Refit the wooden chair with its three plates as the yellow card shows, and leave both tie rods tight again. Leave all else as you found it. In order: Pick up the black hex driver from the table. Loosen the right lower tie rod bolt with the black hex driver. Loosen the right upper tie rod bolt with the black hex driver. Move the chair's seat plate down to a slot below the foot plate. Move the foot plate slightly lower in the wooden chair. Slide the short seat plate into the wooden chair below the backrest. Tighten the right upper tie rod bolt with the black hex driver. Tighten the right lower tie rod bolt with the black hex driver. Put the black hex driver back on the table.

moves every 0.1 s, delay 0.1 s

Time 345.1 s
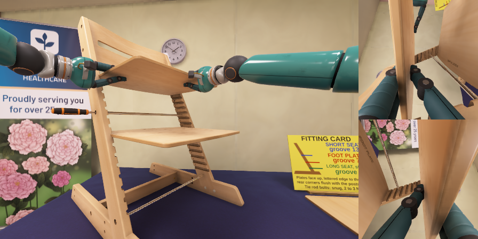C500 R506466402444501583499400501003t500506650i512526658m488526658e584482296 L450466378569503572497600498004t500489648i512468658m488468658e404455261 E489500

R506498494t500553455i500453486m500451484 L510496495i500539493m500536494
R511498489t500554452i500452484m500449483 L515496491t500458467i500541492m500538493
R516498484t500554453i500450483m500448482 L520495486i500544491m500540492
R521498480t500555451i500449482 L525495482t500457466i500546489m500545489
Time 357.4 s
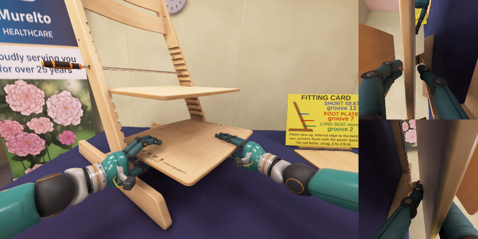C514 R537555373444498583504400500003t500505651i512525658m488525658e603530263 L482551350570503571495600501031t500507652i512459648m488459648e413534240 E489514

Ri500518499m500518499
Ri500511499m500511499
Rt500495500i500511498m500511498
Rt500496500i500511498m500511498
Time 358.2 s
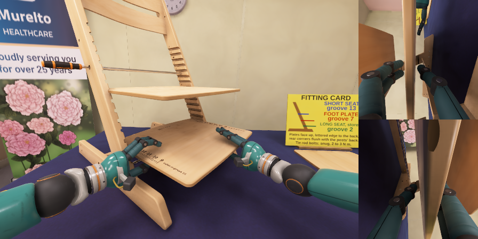C514 R537554373444496583505400499039t500489654i512547656m488544657e603530263 L482552350570503571495600501028t500507652i512462647m488462647e413534240 E489514

Rt500499500i500510497m500511498
Ri500510496m500511498
Ri500510496m500511497
R502499497i500506497m500510497 L497499498
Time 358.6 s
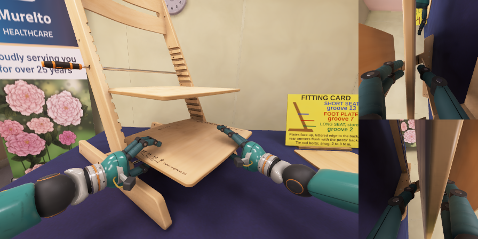C514 R537554373444496583505400499051t500488654i512558653m488554655e603530263 L482552350570503571495600501028t500507652i512462647m488462647e413534240 E489514

R505499492i500501498m500510497 L494499495
R511499485i500497499m500510497e514501486 L489499489
R516500477500501500500i500495500m500510496e519501479 L484498484
R520500470i500493500m500510496e524501471 L479497479
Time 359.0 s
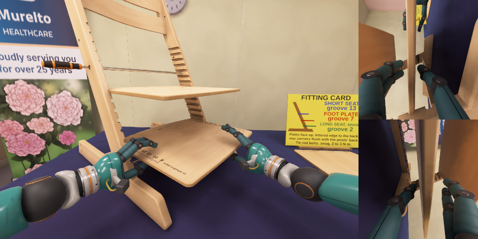C514 R540554369444497583505400499056t500488654i512559651m488562653e606531259 L478551346570503571495600501028t500507652i512462647m488462647e410534238 E489514

R523499465i500493499m500510496e526500467 L475496476
R522500465i500493499m500510496e524498467 L476498476
R519498470i500493499m500510496e520496472 L479496479
R514499478i500492499m500510496e515496480 L484498485
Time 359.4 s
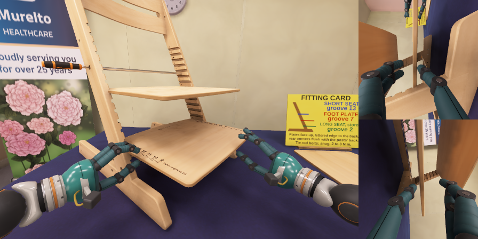C514 R550554354445497583505400499055t500488654i512551650m488568651e616531246 L468550336570503572495600501028t500507652i512462647m488462647e400534228 E489514

R510501485i500492498m500509496e510497487 L489500490
R505499493i500492498m500506497e505498493 L495499495500501500500
R502498498i500493497m500501499 L498498499
Rm500498500
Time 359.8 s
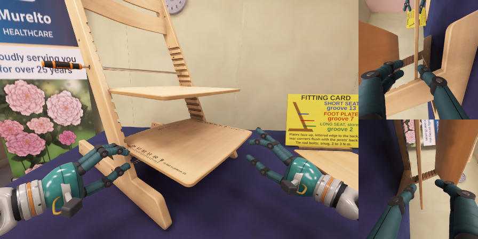C514 R554554349445496583505400499054t500488654i512541648m488576647e621529239 L464550332570503571495600501028t500507652i512462647m488462647e395533223 E489514

R500501500m500495501
Ri500499500m500493502
Rm500491502
R499498500m500490502 L500497501
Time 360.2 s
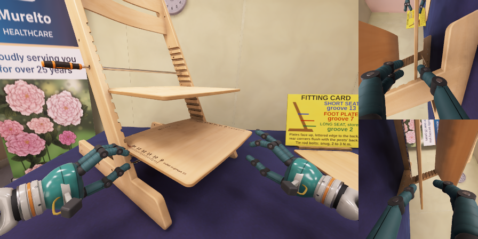C514 R554554348445496583505400499049t500488654i512538646m488570649e621529239 L464550332570503571495600501028t500507652i512462647m488462647e395533223 E489514

R499492501m500491501 L497492502500499500500
R499484502m500491501 L493483505500499499500
R499472502500499499500m500491500 L488471509500498499500
R498462503m500491500 L484460512500497499500
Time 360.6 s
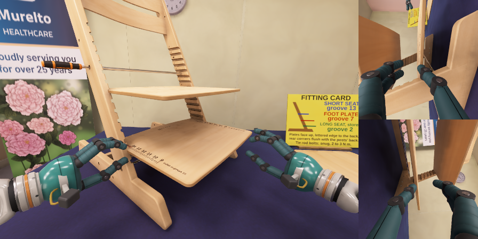C514 R554549349445497583505400499043t500488654i512538647m488559650e622529239 L462545334570502572496600501028t500507652i512462647m488462647e393531223 E489514

R497454504500499498500m500492499 L481452514500497499500
R495452505500499498500m500492499 L481450515500497498500
R492451508500499499500m500492499 L483451513501498498500
R488455512500499499500m500492498 L487458510501498499500
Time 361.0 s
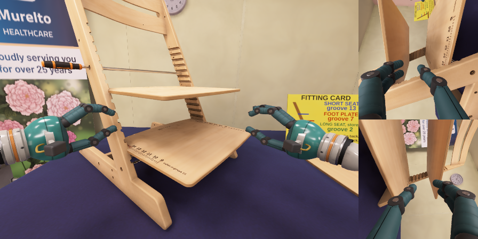C514 R552529351443498582502400499038t500488654i512538647m488548650e623527238 L454524340566501575498600501028t500507652i512462647m488462647e385518228 E489514

R483460516m500492498 L491467507
R481468517m500493498 L495477504500499499500
R484478514 L498486501
R490487509 L500492500
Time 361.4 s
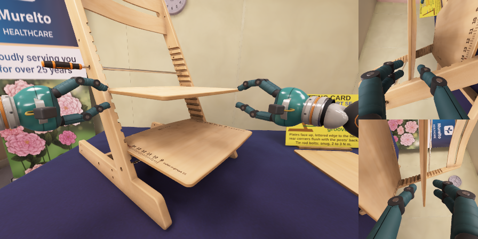C514 R545513358443498582501400499034t500488654i512538647m488540647e616531246 L450511342565500576499600501028t500507652i512462647m488462647e380508230 E489514

R495494504
hold
hold
hold
hold
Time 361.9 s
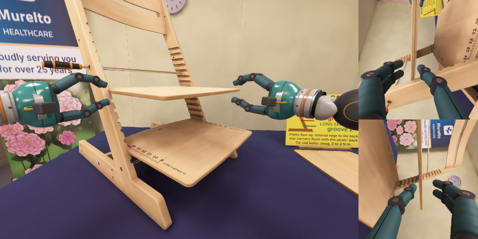C514 R543511359443498582501400499033t500488654i512538647m488538647e613532250 L451510342565500576499600501028t500507652i512462647m488462647e380507230 E489514

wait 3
R497500504 L502501504
R493500509 L505501508
R488499517 L509500514
R484499524 L513499519
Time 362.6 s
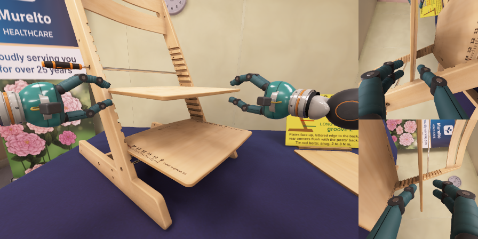C514 R541511362443498582501400499033t500488654i512538647m488538647e611532251 L452510345565500576499600501028t500507652i512462647m488462647e381507232 E489514

R481499529 L516500523
R479499531 L518500525
R479499530 L518500524
R481500527 L517500522
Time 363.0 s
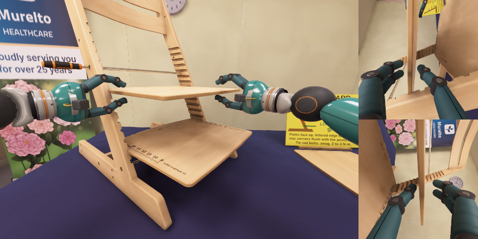C514 R532510375442498582501400499033t500488654i512538647m488538647e603530263 L459510355565500576499600501028t500507652i512462647m488462647e387507242 E489514

R484500522 L515501518
R488500518 L513500515
R492500513 L509500510
R495500508 L505500506
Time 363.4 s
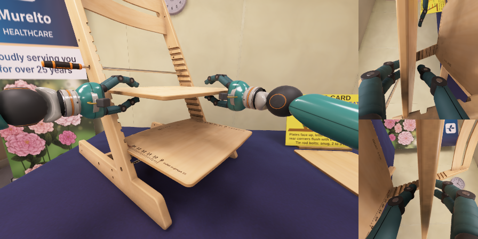C514 R525510384442498582501400499033t500488654i512538647m488538647e596525272 L465510363565500576499600501028t500507652i512462647m488462647e395507250 E489514

L502501502
hold
R500500500
L500500500
Rt500515497i500491505m500490505
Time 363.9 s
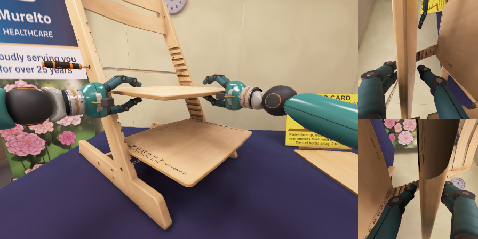C514 R524510385442498582501400499033t500488654i512538647m488538647e595524274 L466510363565500576499600501028t500507652i512462647m488462647e397507251 E489514

Rt500544482i500472509m500471508
Rt500548478
Rt500542477
Rt500539474i500478498m500480499
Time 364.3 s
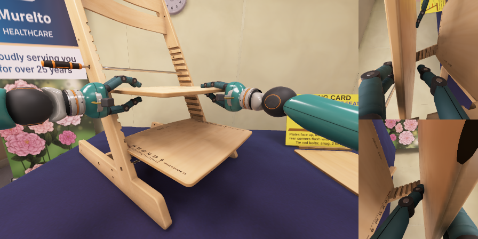C514 R524512385442499582501400500004t500506650i512528657m488528657e595524273 L466510364565500576499600501028t500507652i512462647m488462647e397506251 E489514

Rt500542472i500480497m500479498
Rt500545468i500480497m500477497
Rt500546467i500477497m500475496
Rt500548463i500474496m500471495
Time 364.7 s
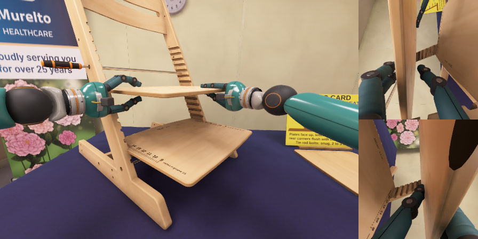C514 R524512385442501582500400501004t500507650i512528658m488529658e595524274 L466510363565500576499600501028t500507652i512462647m488462647e396506251 E489514

Rt500547464i500472496m500469494
Rt500548462i500467493m500467494
Rt500549462i500465492m500465493 Lt500480494i500513507m500513506
Rt500550459i500467493m500463492 Lt500454478i500529509m500528509
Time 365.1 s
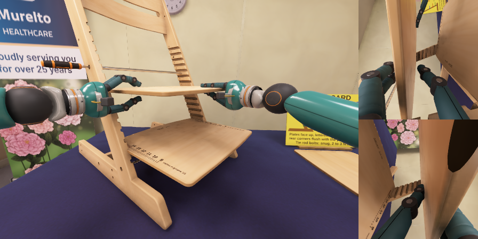C514 R524511385442502582499400502003t500507650i512527658m488528658e595524274 L466510364565500576499600501027t500506652i512462647m488462647e396506251 E489514

Rt500550461i500467493m500465492 Li500528507
Rt500551457i500465492m500463491 Lt500467480m500522502
Rt500551458i500463491m500462490 Lt500468479i500526498m500525498
Rt500552457i500461490m500461490 Lt500465476i500527497
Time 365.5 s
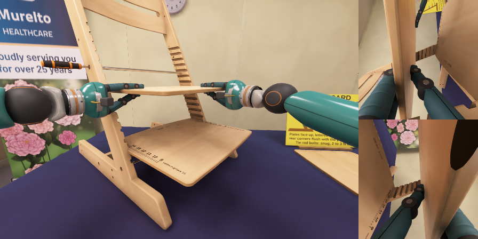C514 R524511386442501582499400501003t500507650i512527658m488527658e595524274 L466510363565501576498600500004t500489649i512468658m488469658e396506251 E489514

Ri500459489m500459489 Lt500464474i500531496m500527497
Rt500552454i500457488m500457488 Lt500460471i500533495m500531495
Rt500552456i500455486m500455487 Lt500458468i500536494m500534495
R500497498t500553453i500453485m500453486 L502500499t500455463i500538493m500536494
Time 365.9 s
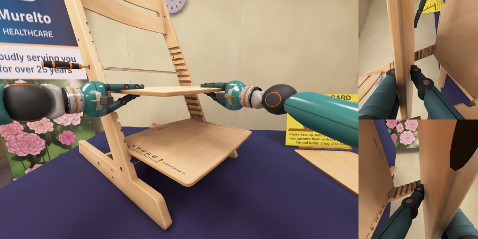C514 R524511386442501582500400501003t500507650i512527658m488527658e595524274 L466510363565503576497600499004t500489649i512468658m488469658e395503251 E489514

R503497495t500553454i500451484m500451484 L504499497t500455463i500541492m500539493
R507497492t500554453i500450483m500450483 L509499493t500454462i500543491m500541491
R513498487t500554452i500448481m500448482 L515499488t500454461i500545489m500544490
R518498482t500555450i500447480m500448481 L520499484t500452459i500548488m500546489
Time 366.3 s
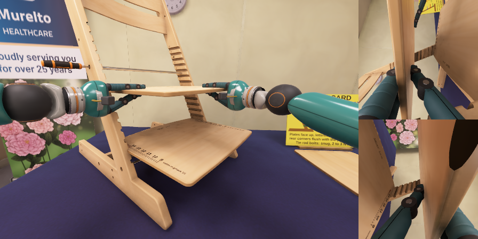C514 R526511384443500582500400500003t500506650i512526658m488526658e596525272 L468510362565503576497600499004t500490649i512469658m488469658e395503251 E489514

R521498480t500554452m500447481 L524499481i500550487m500548487
R522498479t500555449m500447480 L525499480t500452458i500552485m500550486
R523498479t500555451i500448481 L525498480i500554484m500552485
R522498479t500555450i500448480 L525498480t500451455i500556482m500554483
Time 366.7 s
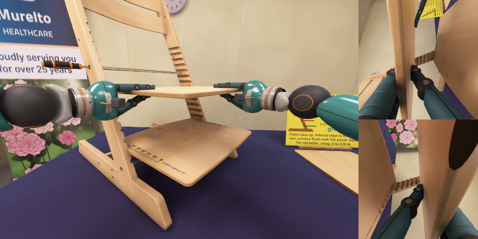C514 R535511376443500582501400500003t500506651i512525658m488525658e604526265 L477510354565502576498600499003t500490649i512469658m488470658e394505249 E489514

R522498479t500555451i500448481 L525498480503500499500t500451456i500558481m500556481
R521499479t500555450 L525499481t500450455i500560479m500558480
R519503481t500555451i500448480 L522502482i500561478m500560478e506511499
R514506484502499502500t500555450i500449481 L518504485t500449453e506510499
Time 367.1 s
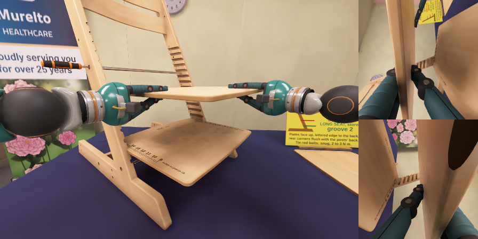C514 R546511367443500582500400500002t500505651i512525658m488525658e614525256 L487511345565501576498600500003t500491649i512470658m488471658e395508249 E489514

R509511489m500448481 L513509490i500561477m500560477e507515497
R505514493 L509512494t500448451i500561477e508517495
R502512497m500448480 L505510497t500449453e507515496
R499507498i500448480 L503505499t500448451
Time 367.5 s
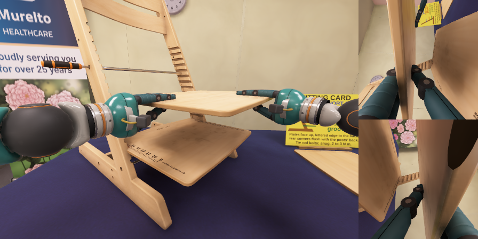C514 R550516363443499582501400500002t500505651i512525658m488525658e620523251 L491516341565500576498600501003t500491649i512471658m488472658e397513247 E489514

Rm500448481 Lt500448452
R498500499i500449481
L502497500
Rt500556450 Lt500448451
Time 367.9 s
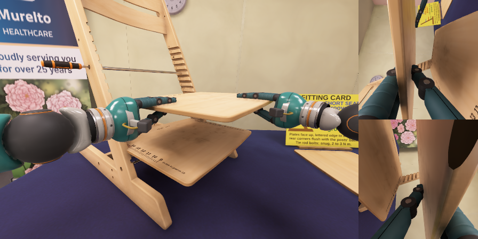C514 R550518363443499582501400500002t500505651i512525658m488525658e621522251 L491517341565500576498600501003t500491649i512471658m488472658e398515246 E489514

Rt500555450m500448480 L501498500t500448453
R495499501t500556450m500449481 L499497502t500448450
R492500504m500448481 L496497505501500501500t500448452
R489501507 L493498507t500448451
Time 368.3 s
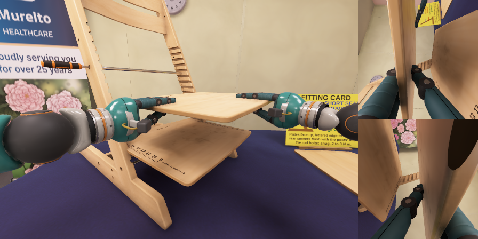C514 R549518364443499582501400500002t500505651i512525658m488525658e621522251 L491518342565500576498600501003t500491649i512471658m488472658e398515246 E489514

R487501509502499502500 L491498509501499501500t500448452
R488501509 L491497508t500448451
R490500507m500448480 L493497507501500501500t500448452
R492499505501500502500m500448481 L495497506t500448451
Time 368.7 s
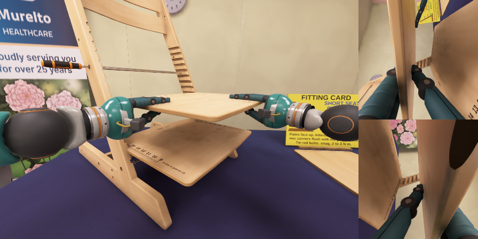C514 R545519368442498582502400499002t500505651i512525658m488525658e618523255 L487518345565501576497600501003t500491649i512471658m488472658e397514246 E489514

R493499504 L496497504t500448452
R493499504m500448480 L496498504t500448451
R495499503m500448481 L498498503t500448452
L500498501t500448451
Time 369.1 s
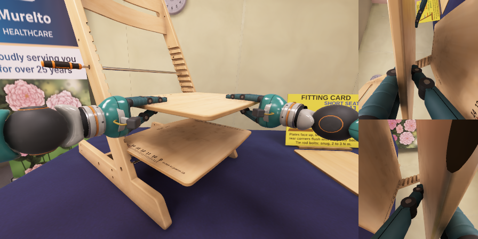C514 R543519370442498582503400500002t500505651i512525658m488525658e615524257 L485518347565501576496600501003t500491649i512471658m488472658e397513247 E489514

Rm500448480 Lt500448452
Rm500448481 Lt500448451
Lt500448452
R498499500m500448480 L501498500t500448451
R496498501m500448481 L499498502t500448452
R495498502 L498498503t500448451
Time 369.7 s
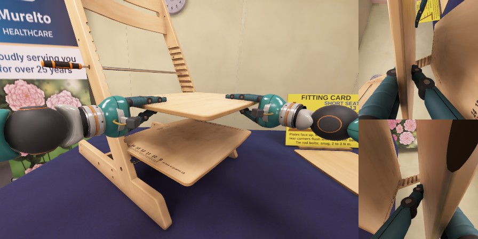C514 R543519370442498582503400499002t500505651i512525658m488525658e615524257 L484518347565501576496600501003t500491649i512471658m488472658e397513247 E489514

R496499502m500448480 Lt500448452
Rm500448481 L500498501t500448451
Lt500448452
R498498499m500448480 Lt500448451
Rm500448481 Lt500448452
L501498499t500448451
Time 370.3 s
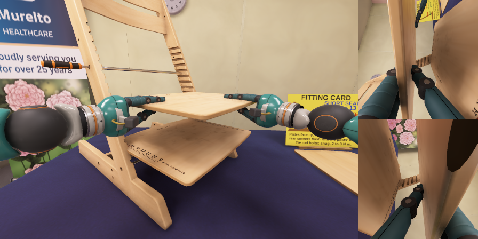C514 R542519371442498582503400499002t500505651i512525658m488525658e614524258 L484518348565501576496600501003t500491649i512471658m488472658e397513247 E489514

R498499500m500448480 L501498500t500448452
R496499501m500448481 L499498502t500448451
R493499504 L495498504t500448452
R488499508m500448480 L490498508t500448451
R483499513m500448481 L486498513t500448452
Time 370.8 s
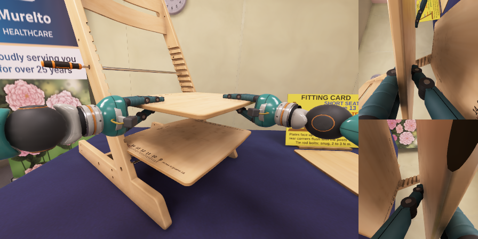C514 R541519372442498582503400499002t500505651i512525658m488525658e612524259 L482518349565501576496600501003t500491649i512471658m488472658e396513247 E489514

R480499517502500501500 L482498517501500500500t500448451
R478499518m500448480 L480498517t500448452
R479499516m500448481 L481498516t500448451
R483498513501500501500 L484498513t500448452
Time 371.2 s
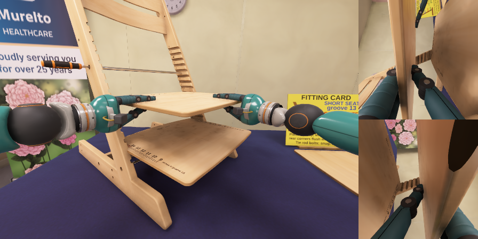C514 R533519378442497582503400499002t500505651i512525658m488525658e605525266 L475517356565501576496600502003t500491649i512471658m488472658e397512248 E489514

R488499509 L489499509t500448451
R492499505m500448480 L494499506t500448452
R496499502m500448481 L498499502t500448451
Lt500448452
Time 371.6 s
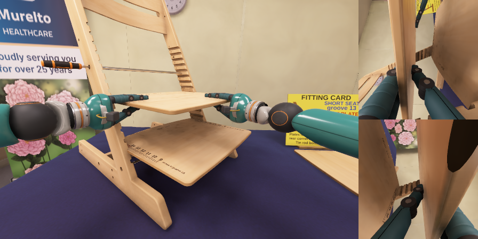C514 R527519383442497582503400499002t500505651i512525658m488525658e600524271 L469517361565501576496600502003t500491649i512471658m488472658e398512249 E489514

Rm500448480 Lt500448451
Rm500448481 L501498499t500448452
R500498499 Lt500448451
Rm500448480 Lt500448452
R501498498m500448481 L502498499t500448451
L502498498t500448452
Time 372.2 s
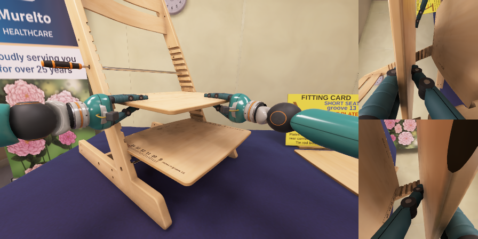C514 R527519383442497581503400499002t500505651i512525658m488525658e600524271 L469517361565501576496600502003t500491649i512471658m488472658e398512249 E489514

R501498498m500448480 L502499498t500448451
R501498498m500448481 L502499498t500448452
Lt500448451
R500499498m500448480 Lt500448452
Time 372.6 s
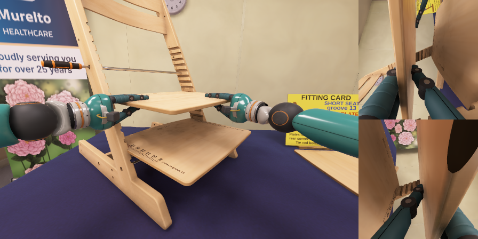C514 R528519383442497581503400499002t500505651i512525658m488525658e600524271 L470517360565501576496600502003t500491649i512471658m488472658e398512249 E489514

Rm500448481 Lt500448451
Lt500448452
Rm500448480 Lt500448451
Rm500448481 Lt500468479i500517498m500515498
Lt500500499i500495500m500496500
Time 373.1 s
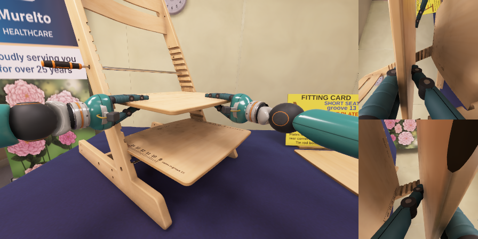C514 R528519382442497582504400499002t500505651i512525658m488525658e600524270 L470518360565501576496600502003t500491649i512471658m488472658e398512249 E489514

Rm500448480 Lt500511503i500495500m500495500
Rm500448481 L501497499501500500500i500496500
Lt500509502i500489499m500489499
Rm500448480 Lt500505501i500489499m500489499
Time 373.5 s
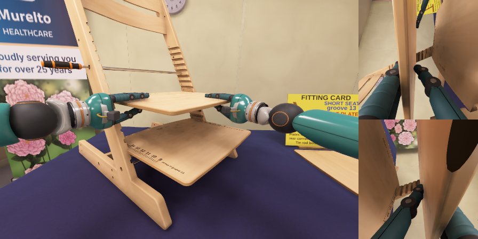C514 R528520382442497582504400499002t500505651i512525658m488525658e600524270 L470517360565501576496600502017t500500652i512466658m488467658e398512249 E489514

Rm500448481 Li500489499m500489498
Li500489499m500489498
Rm500448480 Li500489498m500490497
Rm500448481 Li500489498m500490497
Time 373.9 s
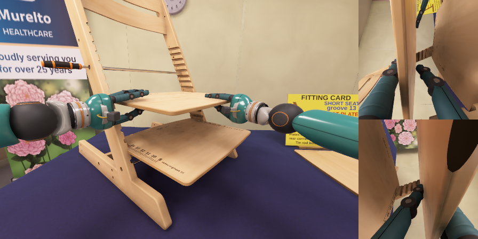C514 R528520382442497582504400499002t500505651i512525658m488525658e600524270 L470517360565501576496600502032t500504653i512455657m488455656e398512249 E489514

Li500490497m500490496
Rm500448480 Li500490497m500490496
Rm500448481 Li500490497m500495497
Li500490496m500500498
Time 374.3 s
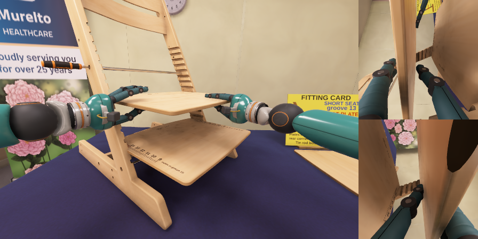C514 R528520382442497582504400499002t500505651i512525658m488525658e600524270 L470517360565501576496600502043t500504652i512444654m488444652e398512249 E489514

Rm500448480 Li500492496m500504499
Rm500448481 Lm500506499
Li500501499m500507499
Rm500448480 L499498500i500506500m500507499
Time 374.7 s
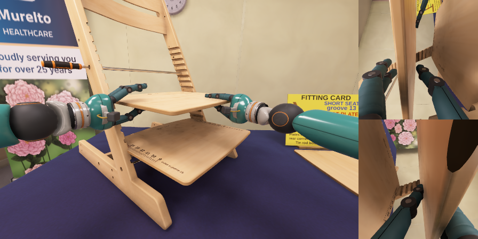C514 R528520382442497582504400499002t500505651i512525658m488525658e600524270 L470517360565501576496600502045t500504652i512436650m488448650e398512249 E489514

Rm500448481 Li500507500m500507498
L500499499i500507500m500507498
Rt500551457i500459488m500458487 Li500508499m500507498
Rt500524487i500510500m500510500 Li500508499m500506498
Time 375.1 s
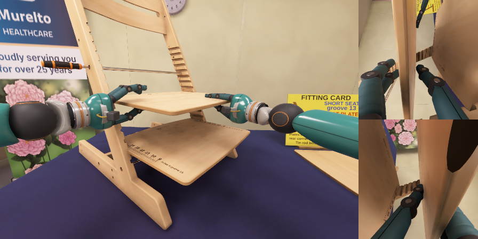C514 R528520382442497582504400499002t500505651i512525658m488525658e600524270 L470517360565501576496600502036t500504652i512444651m488457648e398512249 E489514

Rt500489503i500515500m500515500 Li500508499
Ri500517499m500517499 Li500508498
Ri500511499m500511499 Li500508498
Rt500494501i500511498m500511498 L500500500i500508498
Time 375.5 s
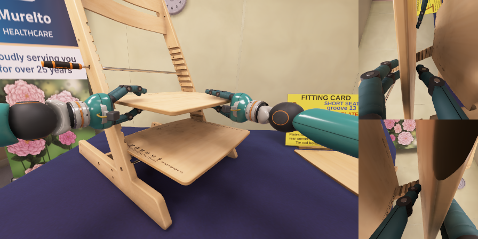C514 R528518382442496582504400498025t500497653i512539658m488539657e600524270 L470517360565501576496600502029t500504652i512454649m488462647e398512249 E489514

Rt500496500i500511498m500510498 Li500506498
Ri500511499m500510497
Ri500511498m500510497
Ri500511498m500510496 Li500501500
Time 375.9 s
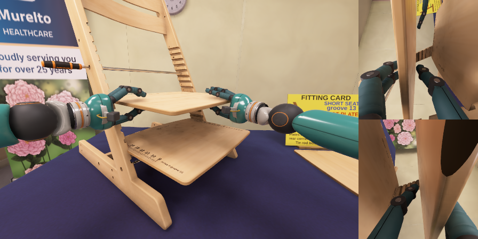C514 R528519382442496582504400498038t500492653i512545657m488549655e600524270 L470517360565501576496600502025t500504652i512462647m488462647e398512249 E489514

Ri500510497m500509496
Ri500510497m500504497
Ri500510496m500499498
R500499500i500510496m500495499
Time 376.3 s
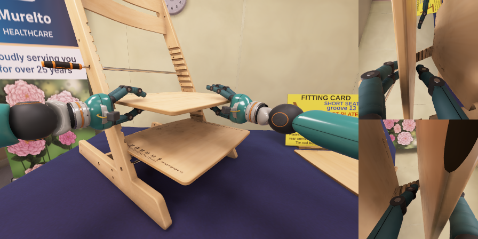C514 R528519382442496582504400498048t500492653i512555654m488557651e600524270 L470517360565501576496600502025t500504652i512462647m488462647e398512249 E489514

R502499497i500506497m500493499 L498499498
R505499493i500501498m500493499 L495499494
R510499485i500497499m500493499 L490499488
R515499477i500495500m500493498 L485498482
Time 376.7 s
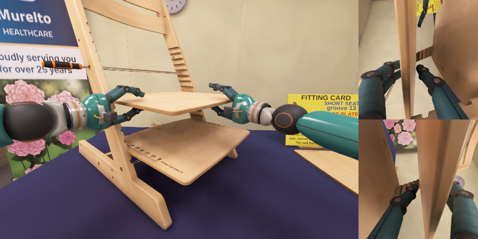C514 R529519380442496582504400498046t500492653i512561651m488549650e601525269 L468517358565501576496600502025t500504652i512462647m488462647e397512248 E489514

R520500470i500493500m500493498 L481497477
R524499465i500492500m500493498 L478497473
R523499466i500493499m500494498 L478497474
R520500470i500493499 L480498477
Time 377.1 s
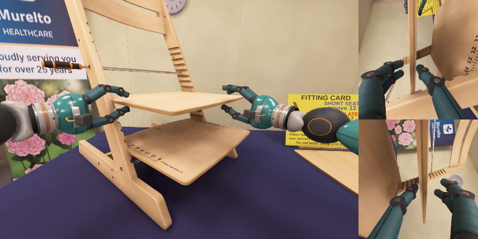C514 R539519367443496582504400498038t500492653i512553651m488541648e609530257 L460516348564501577496600502025t500504652i512462647m488462647e388511239 E489514

R515500478i500493498 L485499483
R510499486i500493498 L491499489
R505499493i500493498 L495499495
Ri500492498
